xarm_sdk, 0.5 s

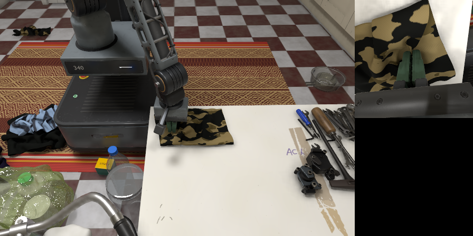R 407 292 415, 0 0 -100, -11 -99 0, 2. Camera 909 313 983, -69 -1 -73, 0 100 -1
arm.set_servo_cartesian([407.0, 291.8, 414.5, -179.9, -0.1, -6.6])
arm.set_gripper_position(19)

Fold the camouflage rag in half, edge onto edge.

arm.set_servo_cartesian([406.5, 291.8, 419.5, -178.3, 0.1, -4.6])
arm.set_gripper_position(15)
